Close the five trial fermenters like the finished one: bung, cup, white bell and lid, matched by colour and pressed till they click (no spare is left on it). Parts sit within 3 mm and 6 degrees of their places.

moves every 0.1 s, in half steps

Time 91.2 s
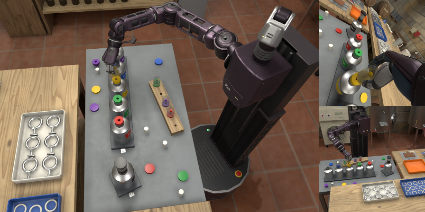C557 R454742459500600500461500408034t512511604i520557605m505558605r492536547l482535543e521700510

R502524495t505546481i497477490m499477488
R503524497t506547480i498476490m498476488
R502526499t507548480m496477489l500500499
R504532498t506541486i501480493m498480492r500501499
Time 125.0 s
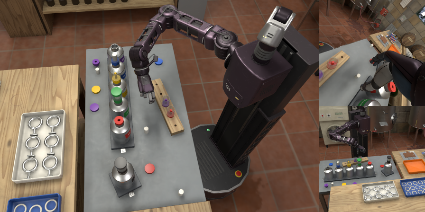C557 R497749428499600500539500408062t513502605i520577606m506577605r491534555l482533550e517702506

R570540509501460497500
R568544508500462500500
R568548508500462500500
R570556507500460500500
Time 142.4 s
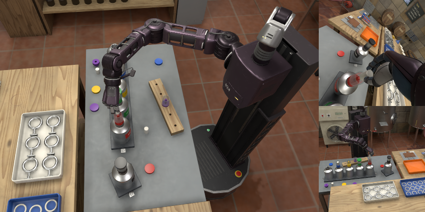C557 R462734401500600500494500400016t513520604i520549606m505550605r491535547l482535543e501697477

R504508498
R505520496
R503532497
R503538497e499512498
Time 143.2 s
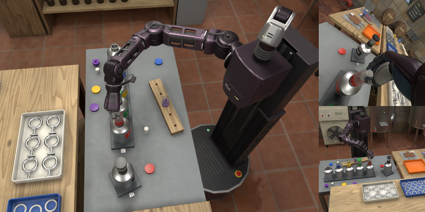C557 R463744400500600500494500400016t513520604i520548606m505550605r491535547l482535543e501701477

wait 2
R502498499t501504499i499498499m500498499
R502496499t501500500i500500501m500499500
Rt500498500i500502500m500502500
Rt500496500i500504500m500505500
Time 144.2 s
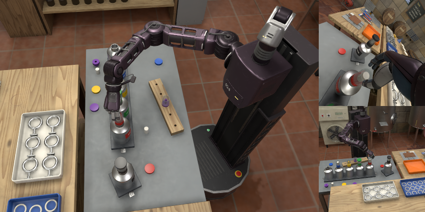C557 R462744400500600500494500400040t512511605i520564606m505564605r491535550l482533545e501701477

Rr500499504
Rr500499504l500500501
Rt500501500r500500502l500500501
hold
Rl500500501
Rl501500501
Rl501500501
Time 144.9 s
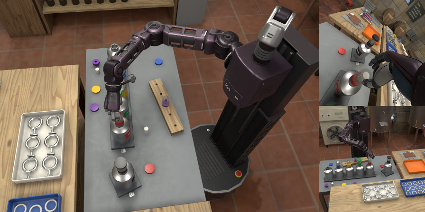C557 R462744400500600500494500400039t513514605i520565606m505565605r492534555l482533548e501701477

R505496497500498500500t500494500i500505500m500506500l500500501
R519488493500496500500t500484500i500516500m500516500l500500502
R537480485500494500500
R564492471500488500500
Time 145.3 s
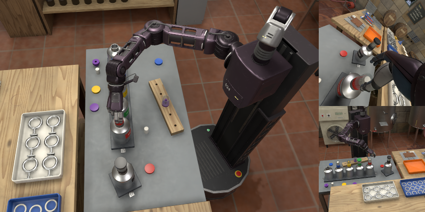C557 R467741398500600500497500400067t513500605i520580606m505579605r492534555l482533550e501700477

R583514455500482500500
R587536444502478499500
R582546438500474500500e492520464
R572556436499474498500e492522460
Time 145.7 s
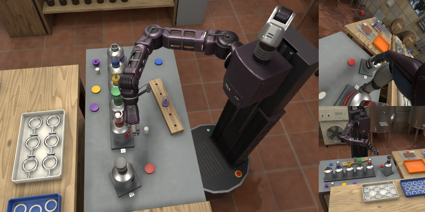C557 R484749387500600500514500401071t513498605i520581606m505581605r492534555l482533550e501703473

R563564436499476498500
R552570436500478500500
R546576437500482500500
R539582436500488500500
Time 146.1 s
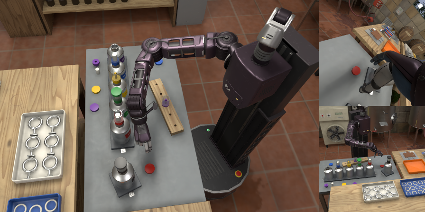C557 R494764374500600500528500404071t513498605i520581606m505581605r492534555l482533550e500710461

R531584439
R522588443
R516590449e521550440
R509588458e524546447
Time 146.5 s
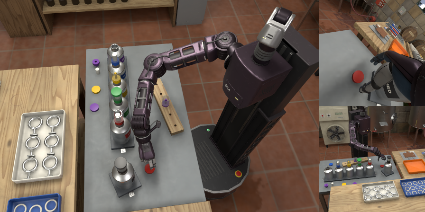C557 R498783363501600501529500404071t513498605i520581606m505581605r492534555l482533550e503721448

R506580471e524542456
R503562483
R503538492
R501518497
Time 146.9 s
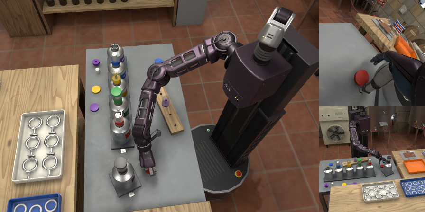C557 R499794360501600500529500404071t513498605i520581606m505581605r492534555l482533550e507728441

hold
hold
hold
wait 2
R502524499t500505500i500497500m500495500
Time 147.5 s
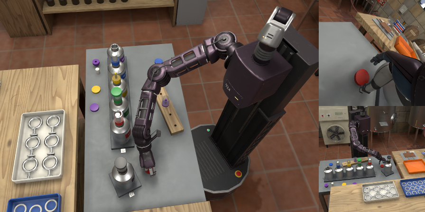C557 R498795360500600500529500404070t513498605i520581606m505581605r492534555l482533550e507728441

R500546500498500501500
R502550499i500497500m500495500
R502538499t500504500i500497500m500495500
R502520499t500504500m500495500
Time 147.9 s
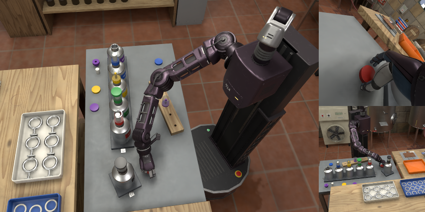C557 R498804360500600500529500404059t513504605i520577606m505574605r492534555l482533550e511734438

R502508499t500504500i500497500m500495500
R502500499t500504500i500497500m500495500
Rt500504500m500495500
Rt500504500i500497500m500495500
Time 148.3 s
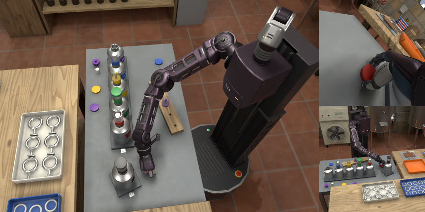C557 R498805360500600499529499404050t513508605i520573606m505568605r492534555l482533550e511735438

Rt500504500m500495500
Rt500499500i500497500m500499500
Ri500497500
Ri500497500m500501500
Ri500497500
Ri500496500
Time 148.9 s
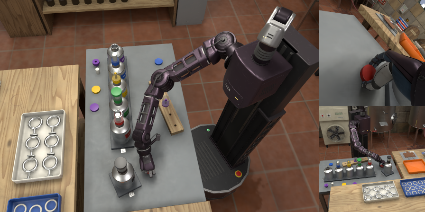C557 R498805360500600499529500404048t513507605i520568606m505567606r492534555l482533550e511735438

Ri500495500
Ri500494500
Ri500494500
Rt500505500i500498499m500497499
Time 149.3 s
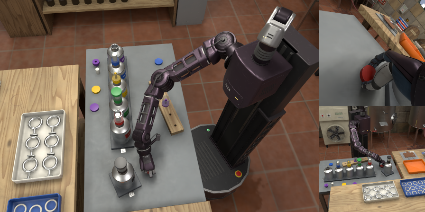C557 R498805360500600500529500404046t513506605i520563606m505567606r492534555l482533550e511735438

Rt501515499i499495499m500493499r500500498l500500498
Rt501523497i499492498m500490498l501500498
Rt501522497i499489498m500491498r500500497
R502494499t501523496i499487497m500489497l501500498
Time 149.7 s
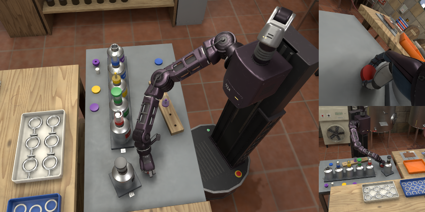C557 R498804360500600500529499404042t512510605i521564605m505565605r492534553l483533548e511735438

R502474499t502522496r500500498
R500448500r500500498l500500498
R499418503i498488498r500500498l500500498e468448526
R497396508
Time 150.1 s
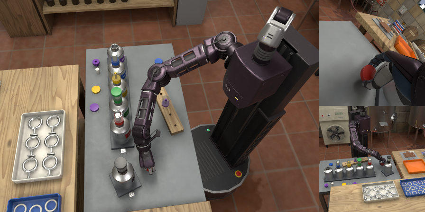C557 R498792360500600499529499404041t513510605i521563605m506565605r492534551l482533546e507729441

R492386512r500500498l500500498
R488386517
R483388521
R478390528r500501498l500501499e480440533
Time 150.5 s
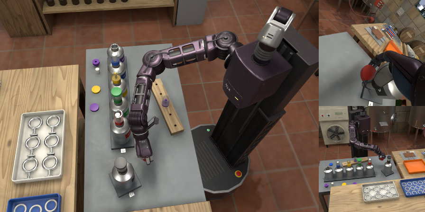C557 R495769364500600499529499404041t513510605i520563605m506565605r492534549l482533544e502716448

R473396537502506499500e484438541
R467400542502512499500e489442547
R459408550500518500500e493452552
R454416557500520500500t502519497i498489498m499491498r500501499l500501499e497454556
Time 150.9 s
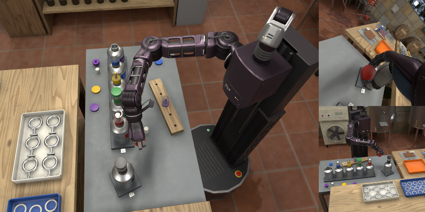C557 R487749373500600499519499402041t513510605i520563605m506565605r492535548l482534543e499705458

R446428565500522500500t502516498i499491498m499492498
R441436572502522499500
R434454577502522499500t501517497i499490498r499501500
R433470579500520500500t501520497i499489498m500491498
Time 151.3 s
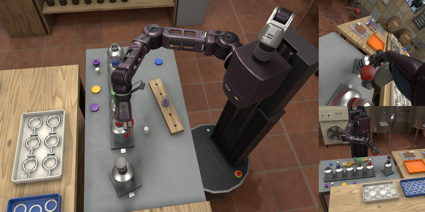C557 R473738389500600500504500400042t514510604i520564605m505565605r491536547l482535543e499698469

R438490575500518500500t501522496i498488498m500490497
R448506564501514502500t501523496m500489497
R465516543501510502500
R480520524
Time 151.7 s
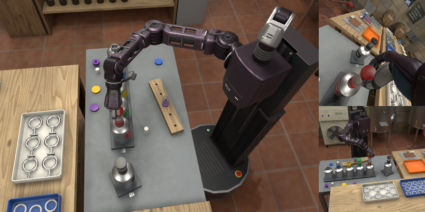C557 R463739400500600500495500400041t514510605i520563605m505564605r491536547l482535543e501699477

R493514510
Rt500516498i500491499m500493499
hold
hold
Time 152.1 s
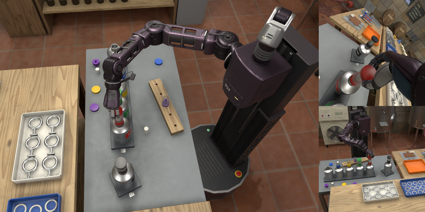C557 R462741401500600500495500400042t513510604i520564606m505565605r491536547l482535543e501700477

Rm500492498
hold
hold
R509510496502502514500e505492515
R514520496504502527500
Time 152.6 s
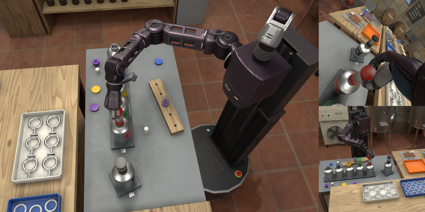C557 R463742401493600501494500400042t513510604i521563606m505565605r491536547l482535543e502700478

R510516498501500522500
R500506500
R496504500498500496500
R497506497499500489500
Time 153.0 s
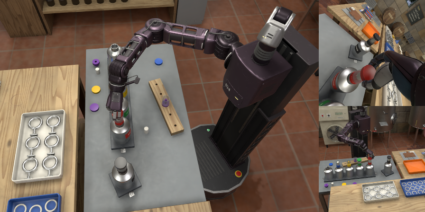C557 R463744401489599500494500400042t513510604i521563606m505565605r491536547l482535543e502700480

R499508498499500483500
R501508497500500480500
R502506499500500485500i498491498
hold
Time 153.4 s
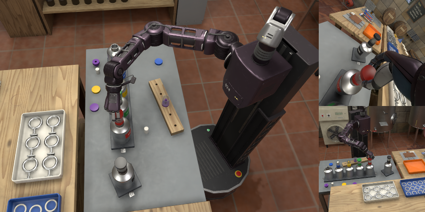C557 R463746401500600500494500400042t513509604i520563606m505564605r491536547l482535543e501701477

R504498498
Rm501492498
hold
Rt500508499i500496499m500496499
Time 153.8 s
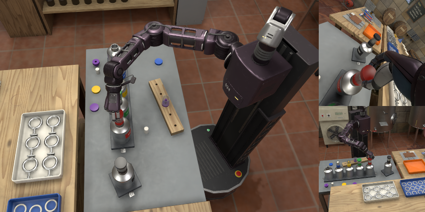C557 R463746401500600500494500400042t513509604i520563605m506564605r491536547l482535543e501701477

Rt500501500i500501500m499500500
Rt500498500i500502500m499502500
Rt500496500i500504500m500504500
Rt500494500i500510500m500509500r500500501l500500501
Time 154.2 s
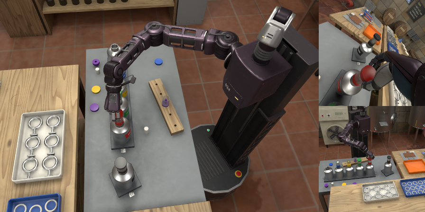C557 R463746401500600500494500400049t513506604i520567605m505568605r491536547l482535543e501701477

Rr500500503l501498504
Rt500499500i500505500r500499503l500499503
Rt500502500i500501500r500498505l501499505
R502490499m501500500r500499503
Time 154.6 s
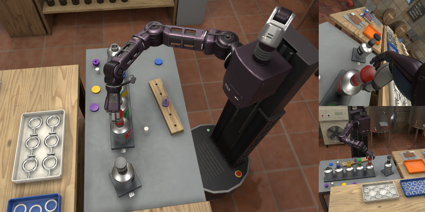C557 R463746401500600500494500400058t513504604i520574605m505574605r491534552l482533547e501701477

R502472499r500501503l501499503
R501468482r500500502
R498482453l500500501
R496508444l500500501
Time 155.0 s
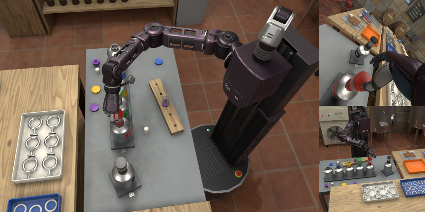C557 R462741395500600500494500400057t513504604i520574605m506574605r491534554l482533549e500700473

R497526466r500500501
R500532491
R503532503r500499501
R502536504
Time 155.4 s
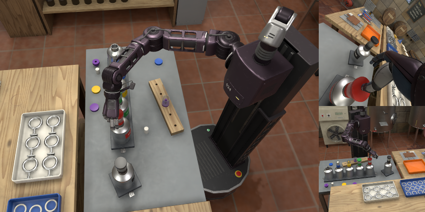C557 R462744392500600501494501400058t511503604i520574605m506574605r491534555l482533550e500701468

Rt501503501
R497534503t502504501
R497534503t503504501
Rt503505501
R497528503t503509501i500496500m500495500
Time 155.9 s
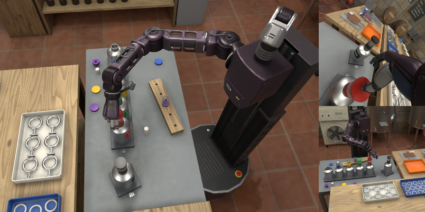C557 R462744392500600502494502400059t511502604i520574605m506574605r491533555l482533550e499701468

R497506503t502508501
R499480503i500496500m500495500e502486514
R500462500i500497500
R502452499t500501500i500499500
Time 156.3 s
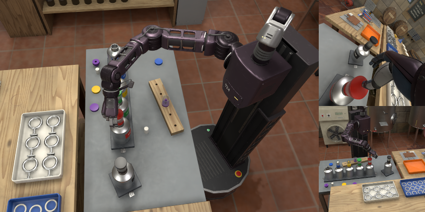C557 R461741393501600501494501400047t513509605i520569606m506569605r491533555l482533550e499698469

R506462499t500508499i500495499m500495499r500501499l500500499
R504474500t500503500i500498500m500498500r500501500l501500500
Rt500499500i500501500m500501500
Rt500497500i500502500r500500501
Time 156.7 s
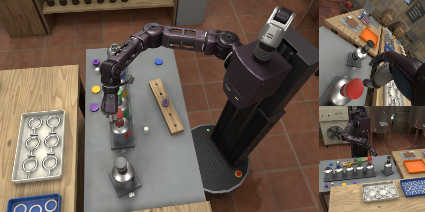C557 R462735393500600500494500400041t513513605i520567605m506566605r491534555l482533550e499696469

Ri500501500
hold
hold
B501498498
B504490493
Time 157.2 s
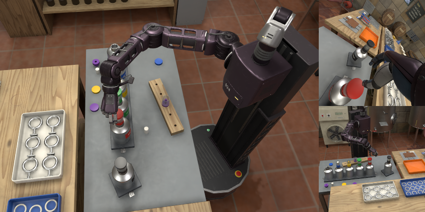C557 R462735393500600500494500400044t513511604i520568605m506568605r491534556l483533550e499696469

B508480485
B512469476
B516461469
B519453464
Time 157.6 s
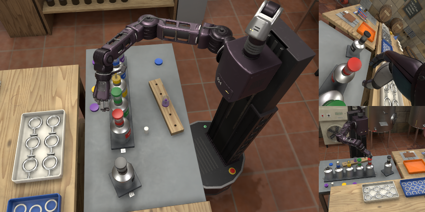C557 R450735411500600500487500401044t513511604i520568605m506568605r491534556l483533550e492696485

B520448460
R502498499 B521443457
B522442456
B522443456
